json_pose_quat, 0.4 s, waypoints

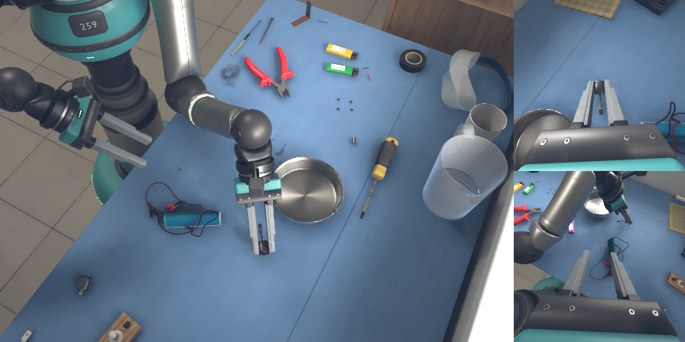R 330 41 161, 26 69 -68, 94 -35 0, 40. L 523 215 37, 64 -10 -76, -14 -99 1, 18. Camera 844 114 885, -49 14 -86, 28 96 -1
{"right": {"position": [0.330, 0.041, 0.161], "rotation": [0.228, -0.752, -0.522, -0.331], "gripper": 0.040}, "left": {"position": [0.523, 0.215, 0.037], "rotation": [0.028, 0.935, -0.066, 0.346], "gripper": 0.018}}

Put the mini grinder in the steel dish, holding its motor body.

{"right": {"rotation": [0.229, -0.750, -0.526, -0.329]}, "left": {"position": [0.498, 0.249, 0.097], "rotation": [0.029, 0.935, -0.070, 0.347], "gripper": 0.000}}
